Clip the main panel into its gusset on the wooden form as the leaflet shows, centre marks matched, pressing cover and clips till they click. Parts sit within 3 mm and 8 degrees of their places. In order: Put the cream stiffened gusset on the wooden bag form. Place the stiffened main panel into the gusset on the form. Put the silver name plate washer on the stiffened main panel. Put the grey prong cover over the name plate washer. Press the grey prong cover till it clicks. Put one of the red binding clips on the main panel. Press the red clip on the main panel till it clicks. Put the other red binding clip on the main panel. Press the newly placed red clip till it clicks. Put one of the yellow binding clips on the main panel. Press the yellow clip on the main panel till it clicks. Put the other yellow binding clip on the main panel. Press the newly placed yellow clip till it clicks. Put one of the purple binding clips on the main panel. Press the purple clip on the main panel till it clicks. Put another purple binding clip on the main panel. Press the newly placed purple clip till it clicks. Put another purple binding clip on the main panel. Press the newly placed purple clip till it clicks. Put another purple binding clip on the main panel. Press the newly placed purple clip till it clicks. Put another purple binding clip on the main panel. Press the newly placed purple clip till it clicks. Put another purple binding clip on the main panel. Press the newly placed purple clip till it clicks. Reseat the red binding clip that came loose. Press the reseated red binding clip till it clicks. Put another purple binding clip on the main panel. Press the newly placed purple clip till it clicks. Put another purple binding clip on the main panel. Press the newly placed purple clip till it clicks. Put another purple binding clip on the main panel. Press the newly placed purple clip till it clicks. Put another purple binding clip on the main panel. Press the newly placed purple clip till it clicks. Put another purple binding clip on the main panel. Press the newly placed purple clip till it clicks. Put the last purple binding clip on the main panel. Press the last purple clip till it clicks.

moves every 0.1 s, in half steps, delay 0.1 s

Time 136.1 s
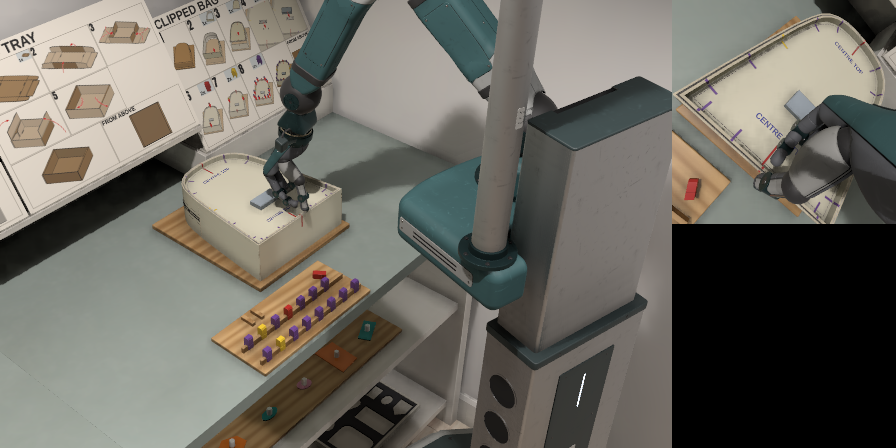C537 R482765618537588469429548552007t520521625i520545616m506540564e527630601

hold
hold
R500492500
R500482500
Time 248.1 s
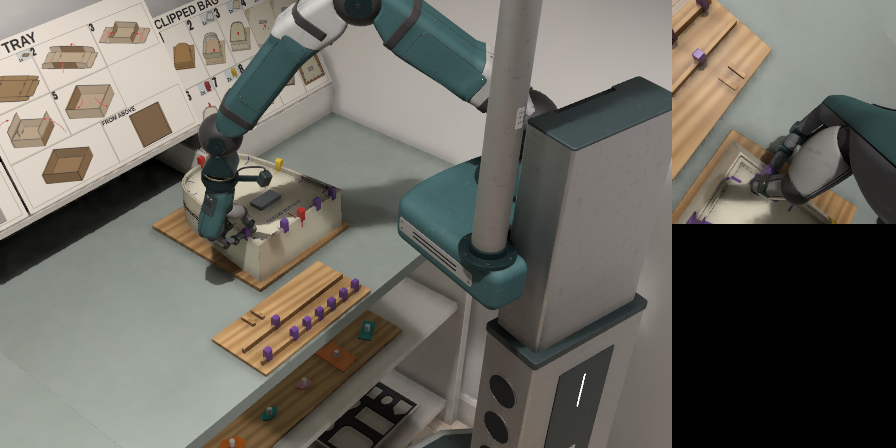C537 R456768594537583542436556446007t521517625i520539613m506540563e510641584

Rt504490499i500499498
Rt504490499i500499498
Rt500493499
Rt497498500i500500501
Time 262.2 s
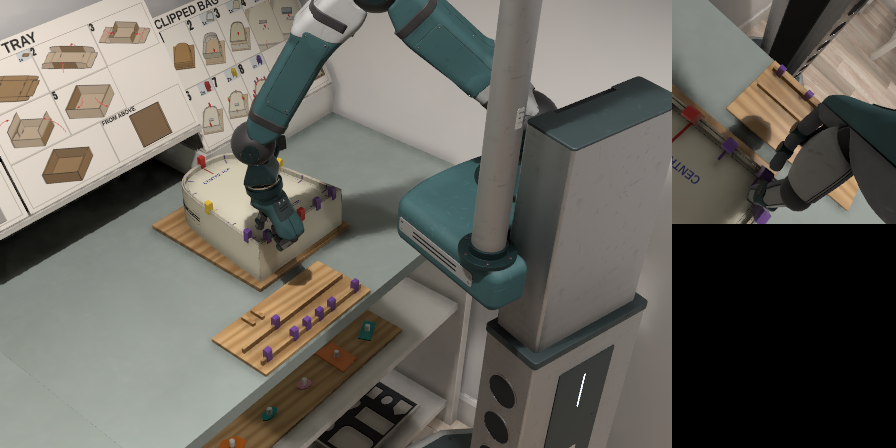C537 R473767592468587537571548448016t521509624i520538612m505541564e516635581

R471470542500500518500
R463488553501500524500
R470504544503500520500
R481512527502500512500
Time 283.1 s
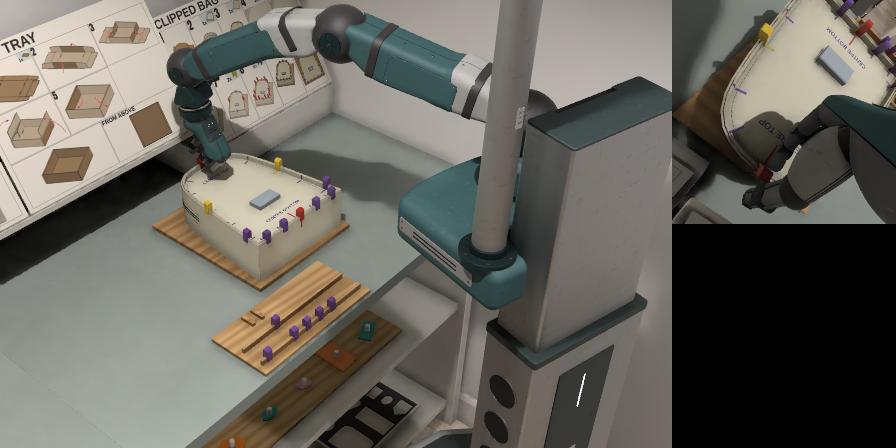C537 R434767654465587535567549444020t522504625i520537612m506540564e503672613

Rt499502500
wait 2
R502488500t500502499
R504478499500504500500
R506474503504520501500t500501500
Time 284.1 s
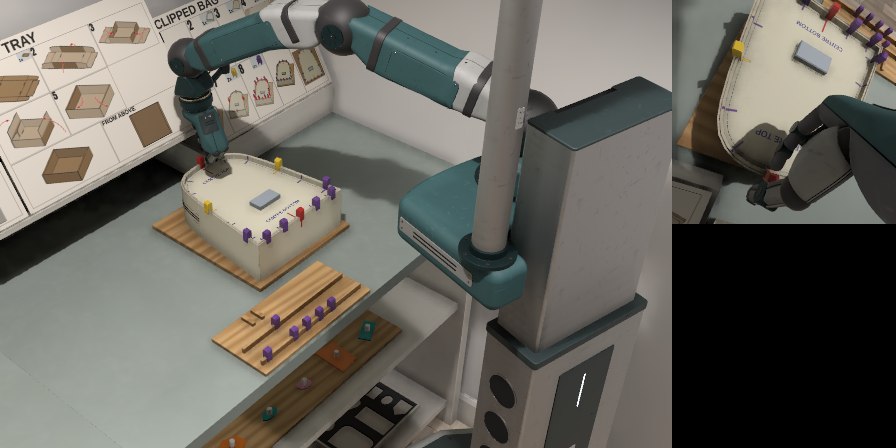C537 R436762657479585549543553427016t521508625i520538612m506540564e505669613

R512496513511588505500
R506498517508588503500
R501500522507588505500
R495500525507584505500
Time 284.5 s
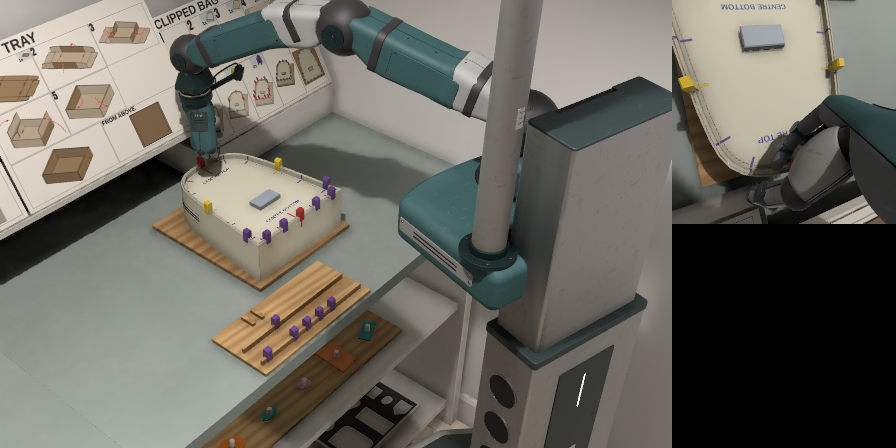C537 R439761660512581558491559420016t521508625i520538612m506540564e505670614

R493500521505578505500
R494504515503560504500
R495506509503540504500
R499512504502520502500
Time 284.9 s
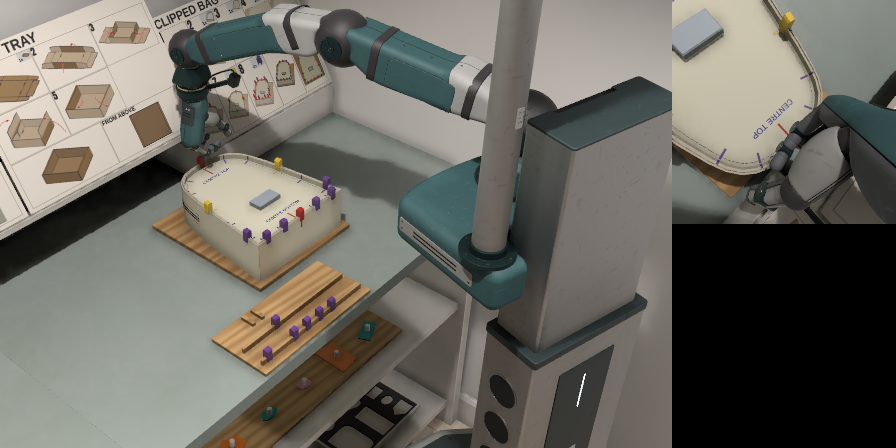C537 R439762663537580548453560436016t521508625i520538612m506540564e505676617

R500518500500508502500
R502520500
R502518500
R502516500
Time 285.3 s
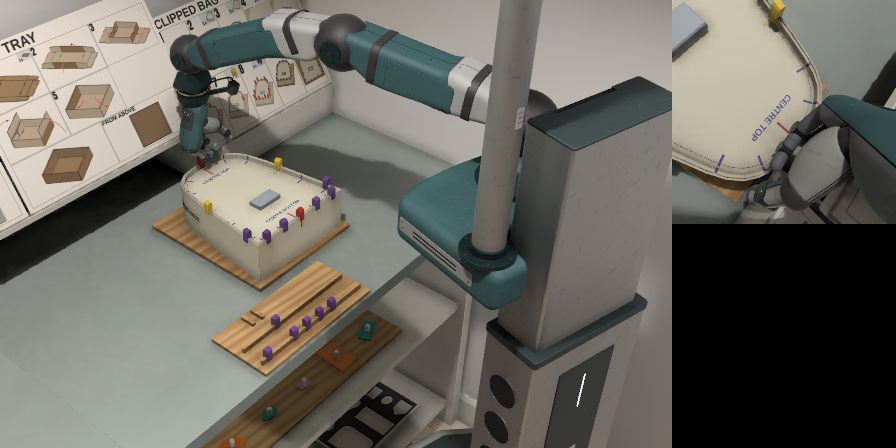C537 R439765664539580546448560439016t521508625i520538612m506540563e504679617

R502520500
R502524500m499501503
R504524501m499503505
R506524501m499504507
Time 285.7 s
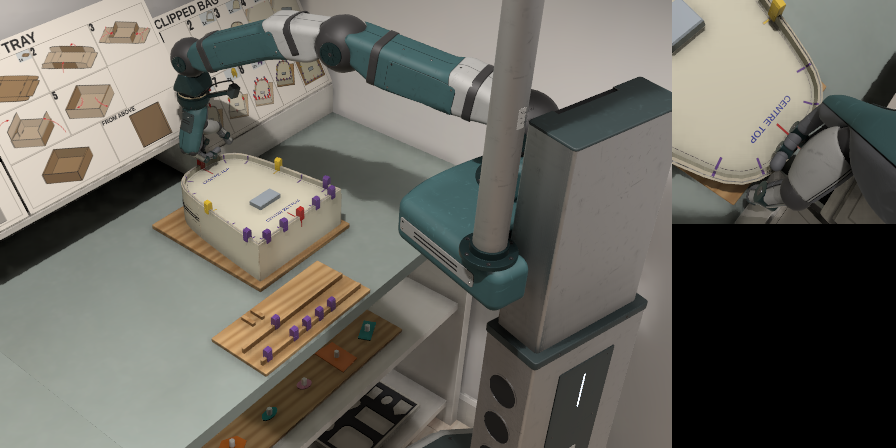C537 R439766663538580547447560440015t521508625i520538612m505539561e504679617

Rm500504507
Rm501504507
hold
Rm501504507
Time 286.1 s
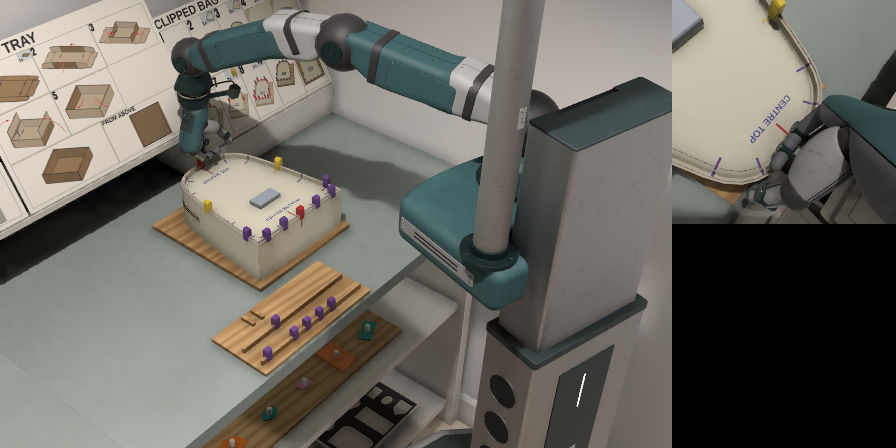C537 R439766663537580547447560440015t521508625i520538612m505539561e504678617

Rt500499500m501501502
R506518503m500501502
R506512503
R506506503m499501502
R506500503m499501502
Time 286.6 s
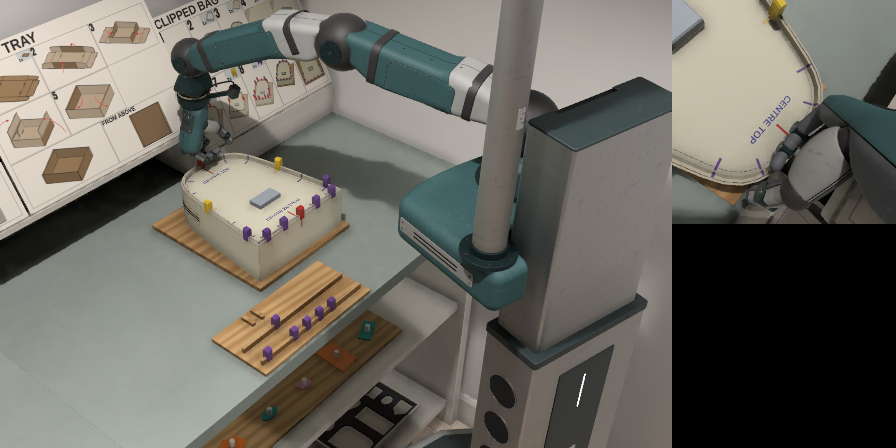C537 R439766663538580547447560440015t521508625i520538612m506539560e504678617

R504492501m499501502
R506484497m499501502
R514472480500510500500m499501502
R527466458500520502500m500501502
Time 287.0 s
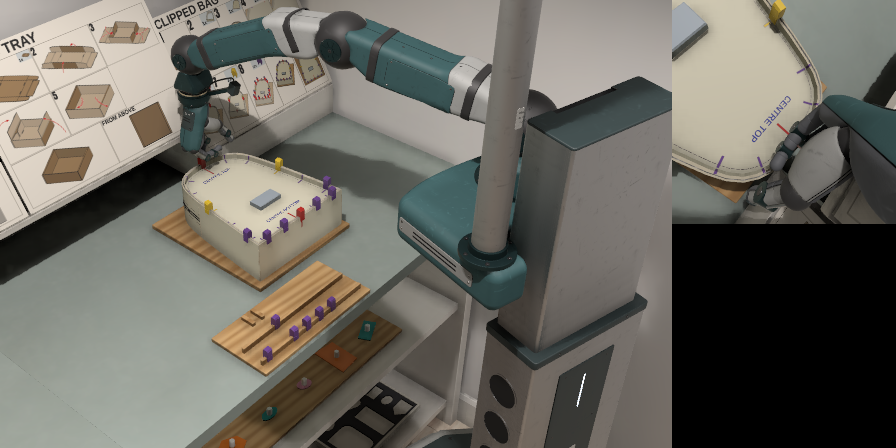C537 R440764663539580546448560439016t521508625i520538612m505540563e505677617

R543472428500534502500m501500501
R556480408500546502500m501500500
R565486397501552504500
R567488396501552504500
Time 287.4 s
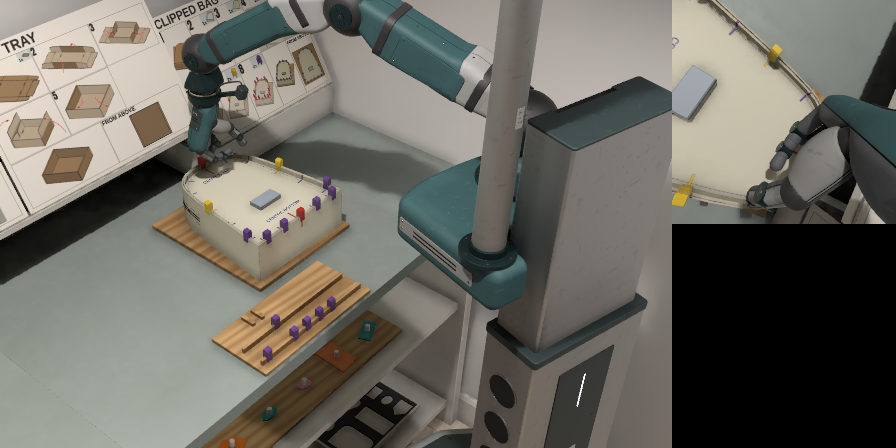C537 R448759650547580537435559453017t521508625i520538612m505540564e509657611

R569490394499552504500
R569494396498552502500
R571498396496552503500
R573504396497552504500
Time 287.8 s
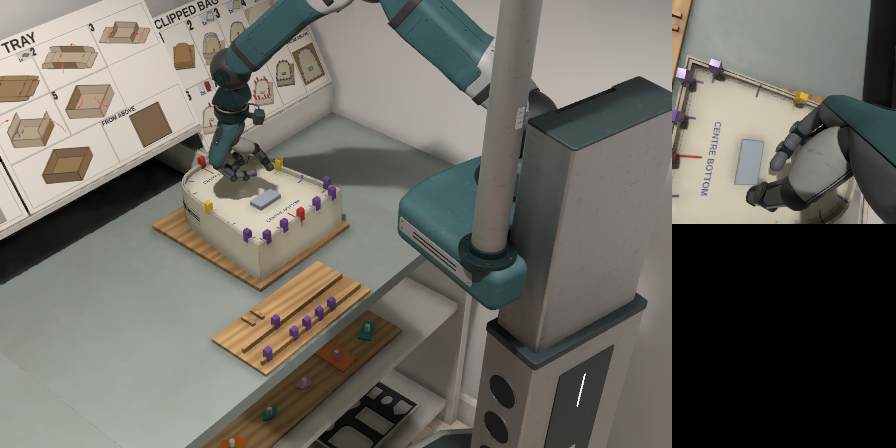C537 R462757627554582517420557481017t521507625i520538612m506540564e517639601

R573512398497552504500
R572524400497554504500
R570538402495554505500
R568552404495554505500
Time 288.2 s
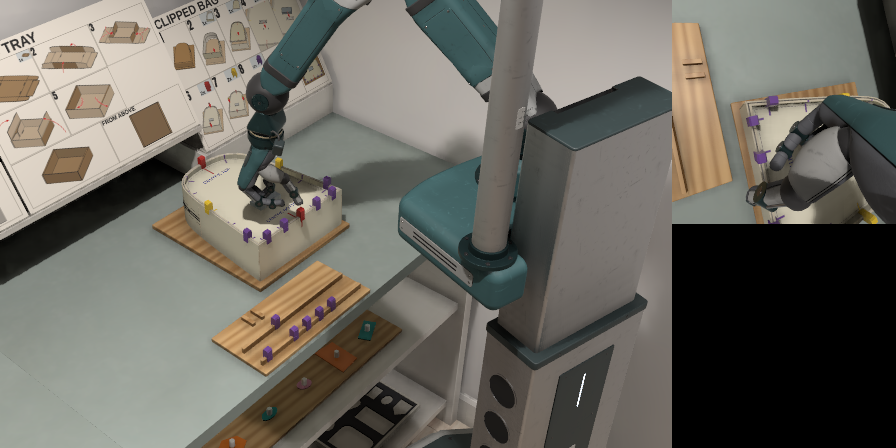C537 R477759605553585495416553511017t521507625i520538612m506540564e524629592

R567566409495552505500
R563574415493552505500
R558572422492548503500
R550564433494540503500
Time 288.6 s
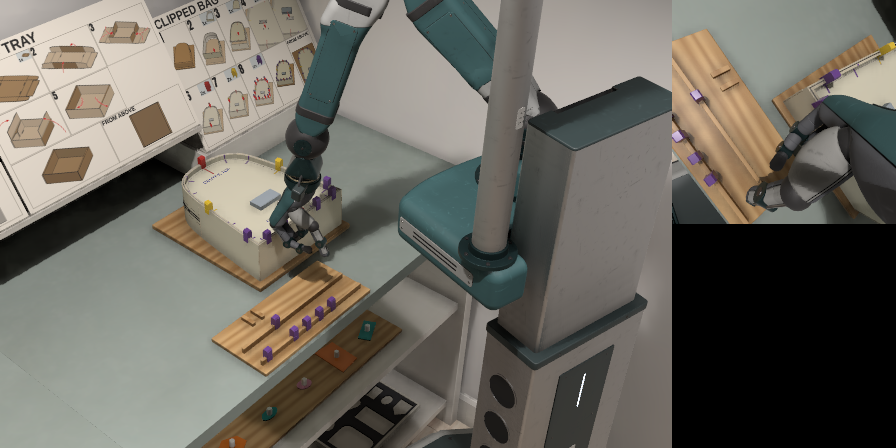C537 R490772585544586473424551539017t521507625i520538612m506540564e522630586

R533552457496524503500
R516538480498512502500
R505520493
hold
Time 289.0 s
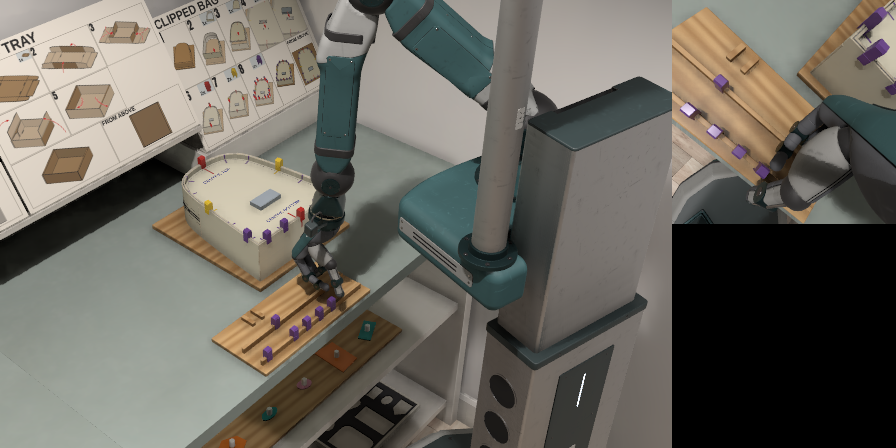C537 R497783575536585462432552552017t521507625i520538612m506540564e514637582

hold
hold
R498510500
R498520500
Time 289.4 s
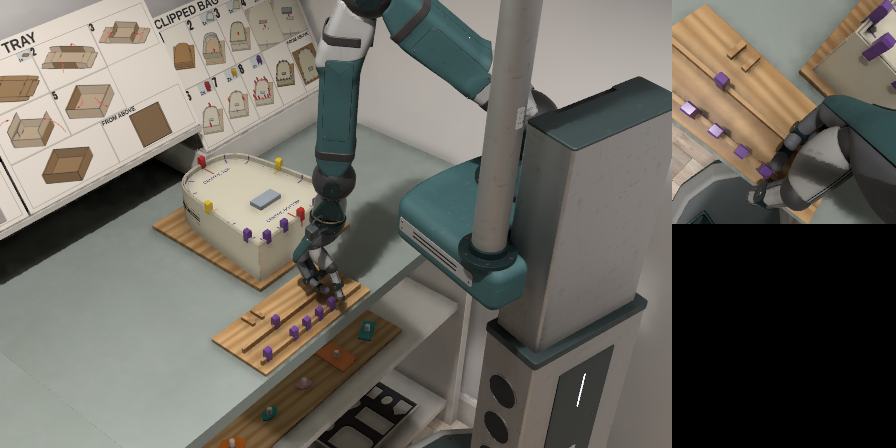C537 R497784575536585462432552552017t521507625i520538612m506540564e514637581

R498524498
R500522500
R500514500
hold
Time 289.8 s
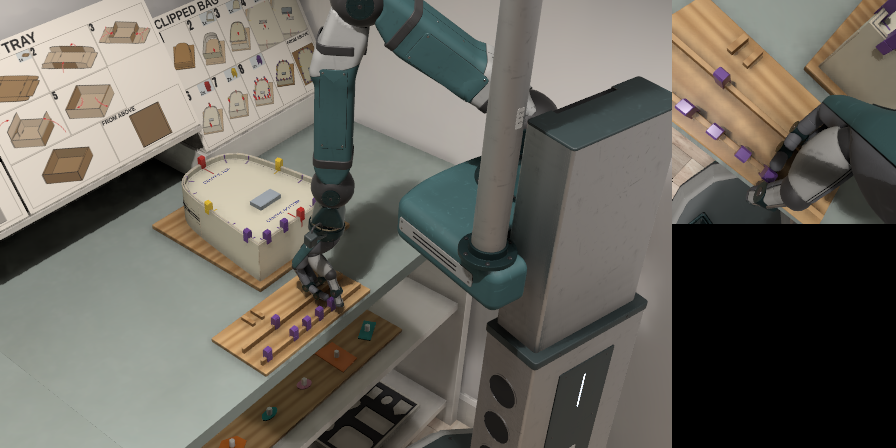C537 R497788575536585462432552552017t521507625i520538612m506540564e510641582

hold
hold
Rt499509500
hold
Rt500509500
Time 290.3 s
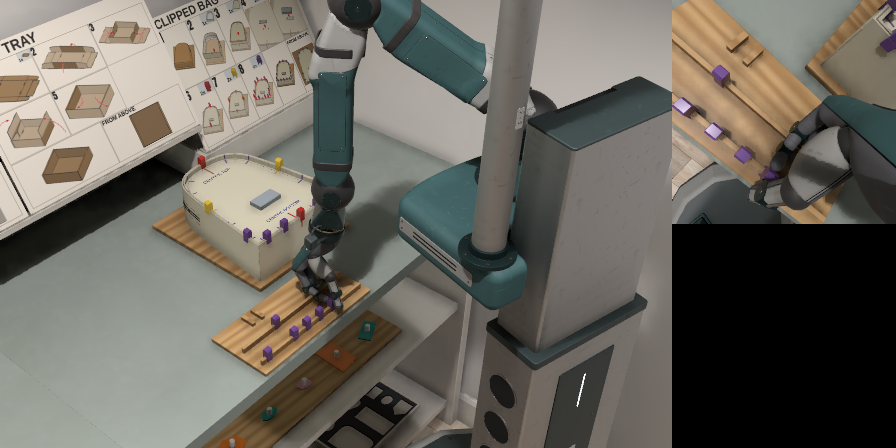C537 R497789575536585462432552552013t520512625i520538612m506540564e510642582

Rt501507500
Rt501507500
hold
Rt502505500i500499500
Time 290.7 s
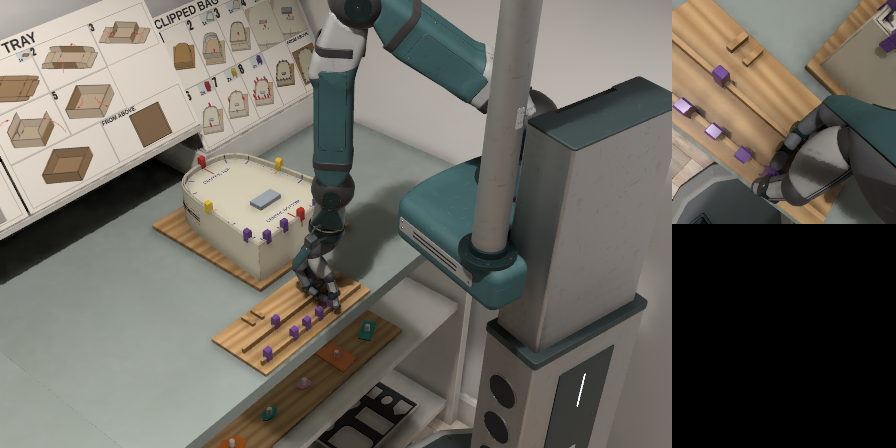C537 R497789575536585462432552552008t520517625i520539612m506540564e510642582

Ri500498499
Ri500497499
hold
hold
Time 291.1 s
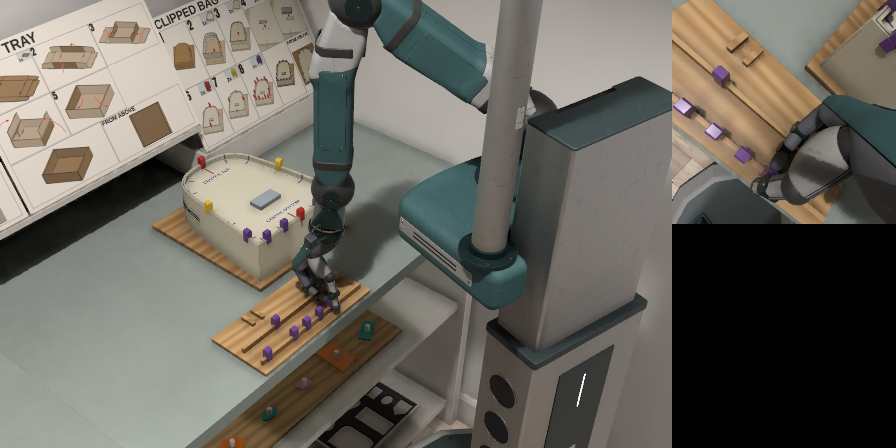C537 R497789575536585462432552552008t521516625i520538612m506540564e510642582

R502494500
R502484500
R500470502
R499458510500504500500
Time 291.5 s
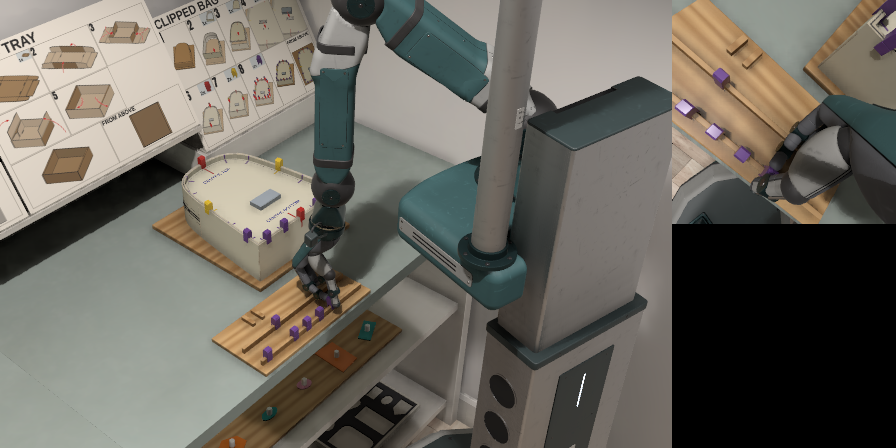C537 R497787575536585462432552552008t521517625i520539613m506540564e511640581

R498444533500520498500
R498434559497536496500
R497422581497550496500
R496418593496556497500
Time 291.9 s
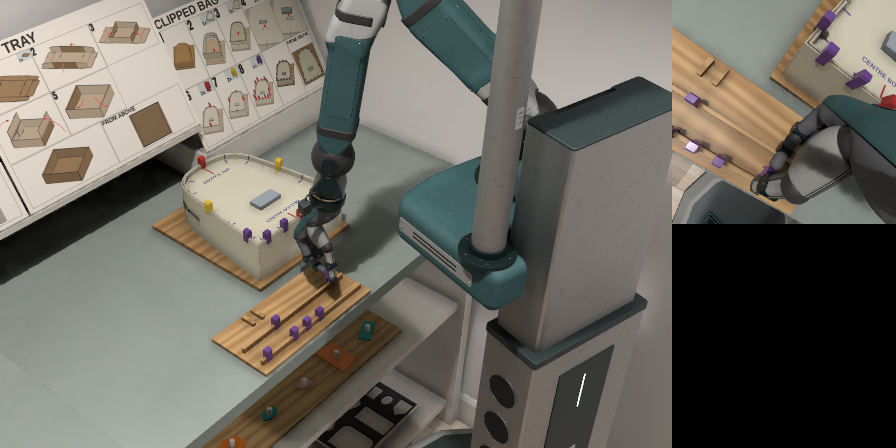C537 R496774583529585455443553563008t522517625i520539613m506540564e520631585

R495426603495560495500
R495440614495562495500
R492460622496564497500
R493478628496562497500
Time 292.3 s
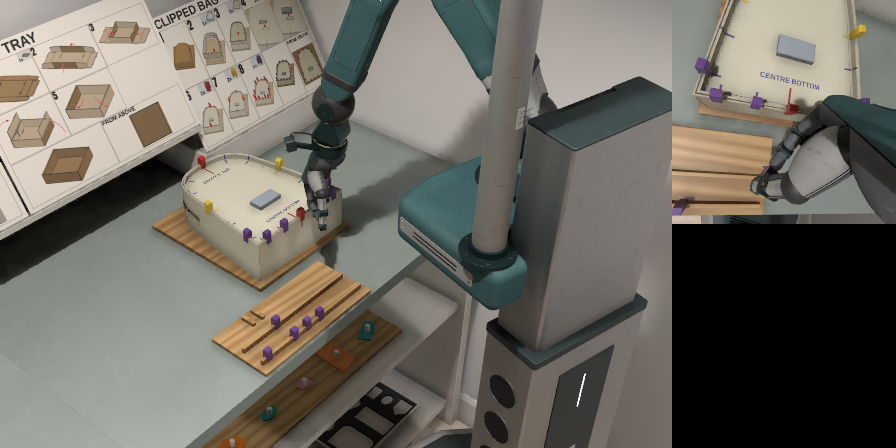C537 R495761601512583445472556578008t522517625i520539613m506540564e535622594

R493494628496560497500
R491504628496560497500
R488510625496560499500
R490514620496560499500
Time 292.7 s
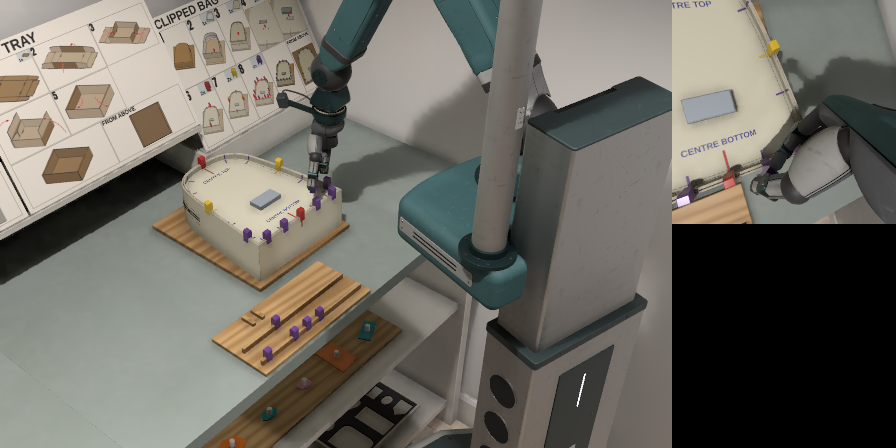C537 R492758626489581442509558581008t522517625i520539613m506540564e537624605

R490518608498556498500
R492522592498548498500
R494528559498530500500
R496528529500512500500
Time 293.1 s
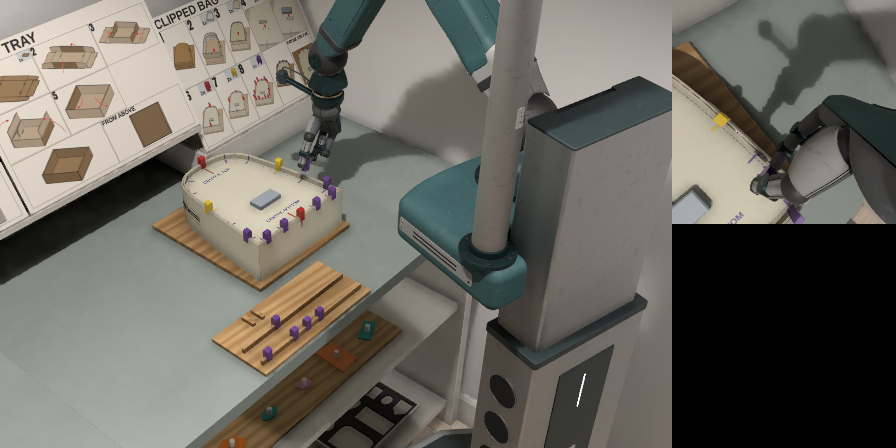C537 R489762651467580450542560568008t522517625i520539613m506540564e535632617

R497518508
hold
hold
hold
R500502500502502502500
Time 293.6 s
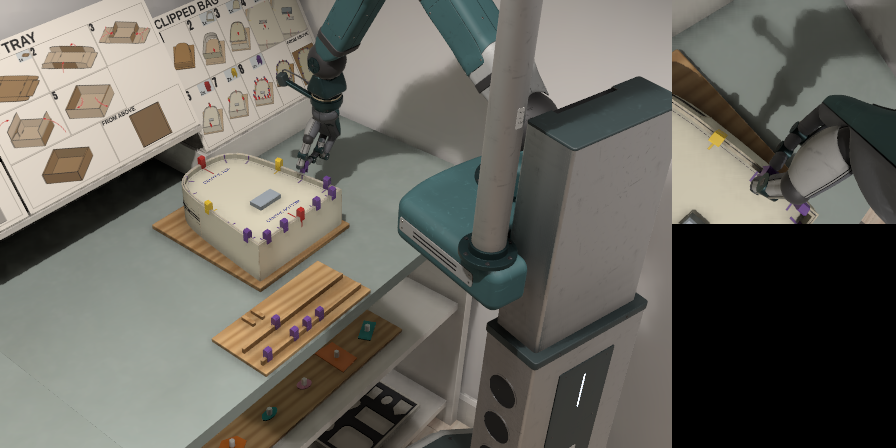C537 R489765653466580450543560567008t522517625i520539613m506540564e534635620

R500502502502504502500
R502506502
R500508500
R500510498
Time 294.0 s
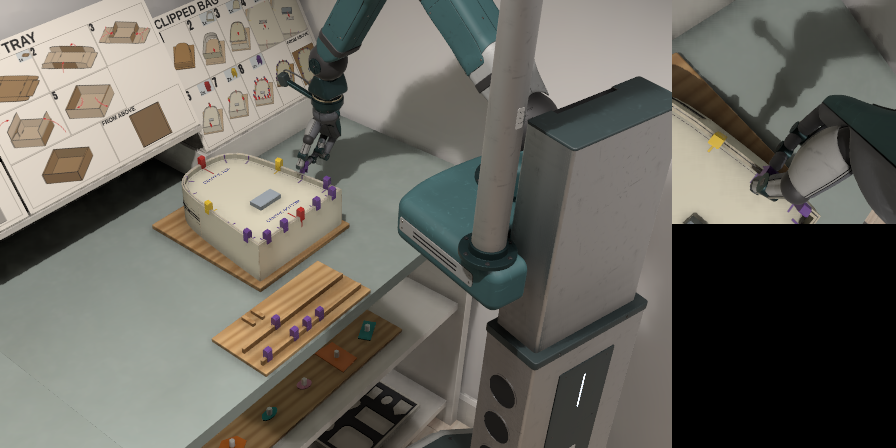C537 R489766653465580452544560567008t522517625i520539613m506540564e534635620

R498510498
R500506498
hold
hold
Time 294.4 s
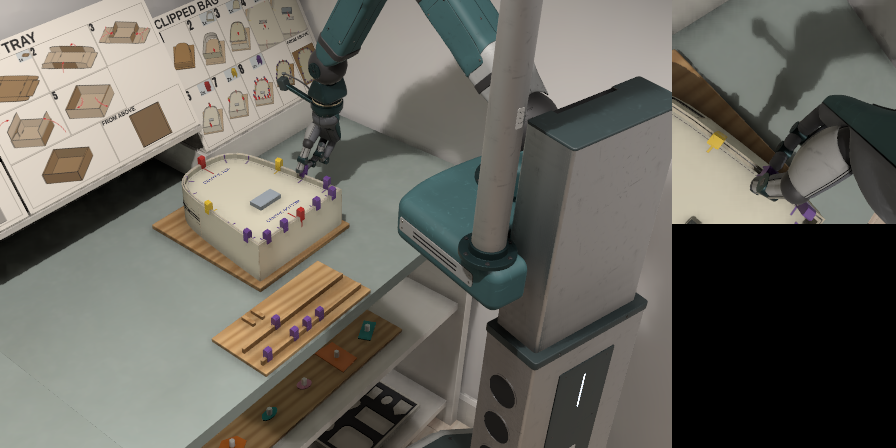C537 R489768653465580452544560567008t522517625i520539613m506540564e533636621

Rt502490500i500499499
Rt504490500i500500499
Rt504490499
Rt500491499i500500499
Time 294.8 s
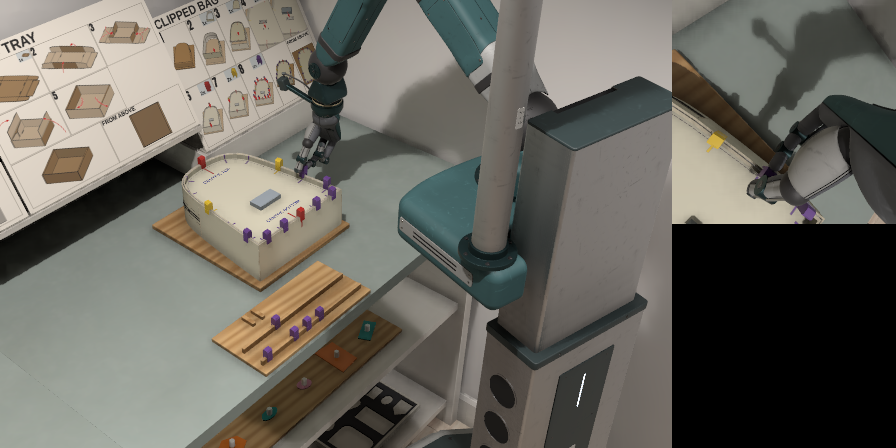C537 R489768653465580452544560567011t523513626i520538613m506540564e533636620

Rt497496500
Rt496500500
hold
Rt498502500
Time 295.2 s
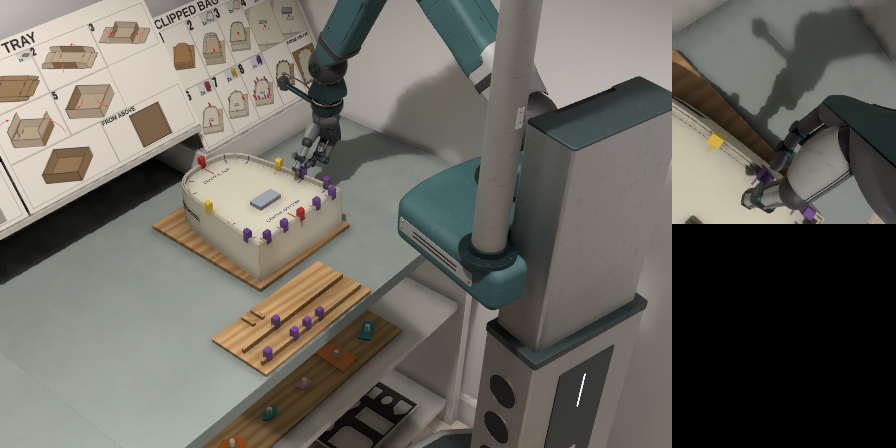C537 R489768653465580452544560567020t523504625i520538611m506540564e533636620

Rt499502500
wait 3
R500490502t500502500
R500478502
R489468491
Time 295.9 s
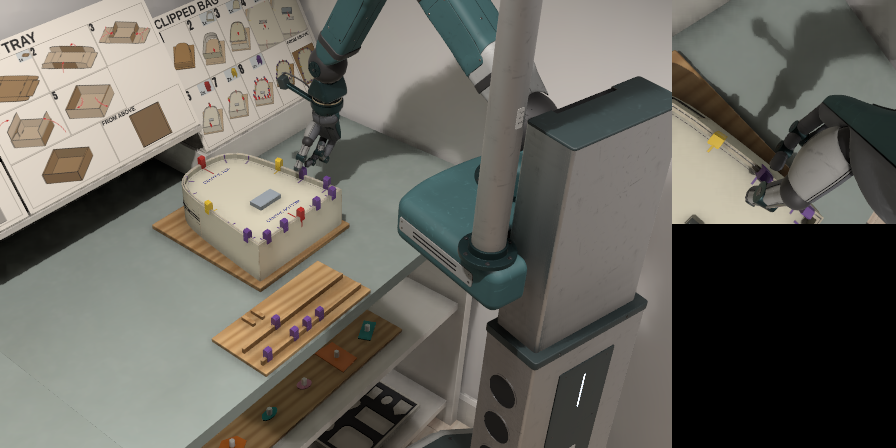C537 R489766653465580452544560567017t521507625i520538611m506540564e533636620

R475466477498500498500
R457476461497498496500
R450492454497498496500
R459506463
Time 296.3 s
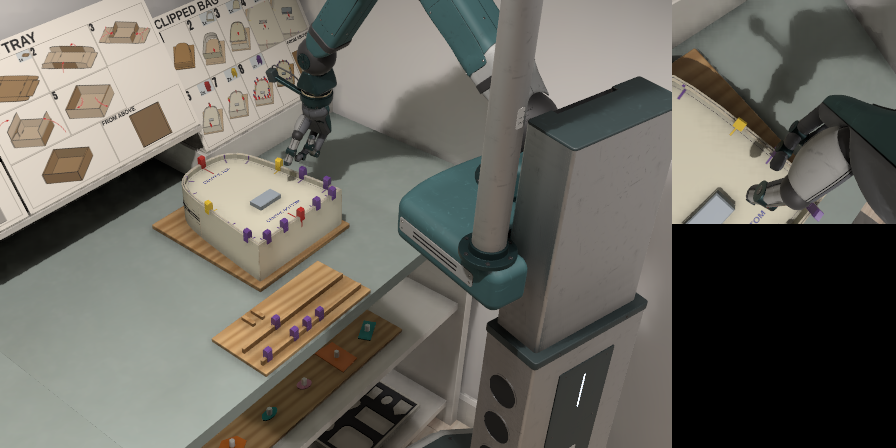C537 R482761647466580450544560567016t521508625i520538611m506540564e533633616

R475512477
R491516489
R497518496
R500518500
